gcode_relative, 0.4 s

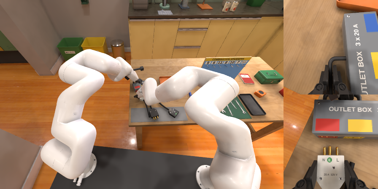R 553 61 30, 38 21 -90, 48 -88 0, 54. L 717 118 36, 28 -44 -86, -90 -44 -7, 8. Camera -26 8 761, 63 6 -78, 10 -100 0

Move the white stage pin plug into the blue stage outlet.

T1 G91 G1 X0.3 Y-0.8 Z17.3 A-1.8 B3.7 C-0.7 S44.6
T2 G91 G1 X-0.1 Y0.1 Z0.0 A0.0 B0.0 C0.0 S0.4
